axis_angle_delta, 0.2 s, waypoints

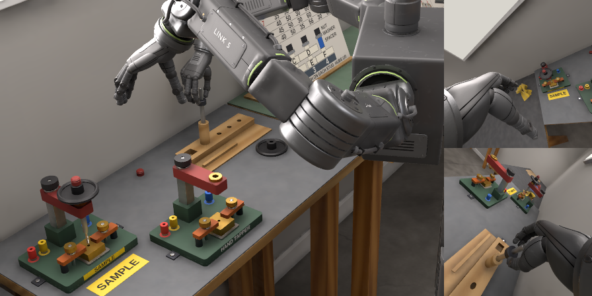R 567 -307 161, 0 0 -100, 36 93 0, 28, tips 13 20 104, 20 60 105, 5 61 105, -8 33 55, -18 32 50. L 441 310 472, 0 0 -100, -100 0 0, 81, tips 13 10 103, 18 -89 104, 3 -90 105, -11 -90 102, -24 -88 86. Base. Camera 3 1350 1010, 26 -83 -50, -96 -26 -7

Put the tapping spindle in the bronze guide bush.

right position: 0.0 0.0 -1.0; rotation: -0.10 -0.93 -0.34 0.2; gripper: 3.3; thumb: 0.0 -0.3 0.0; index: 0.0 0.1 0.0; middle: 0.0 0.1 0.0; ring: 0.0 0.0 0.1; little: 0.1 0.1 0.0
left position: 0.0 0.0 0.0
base: 0.0 0.0 0.0
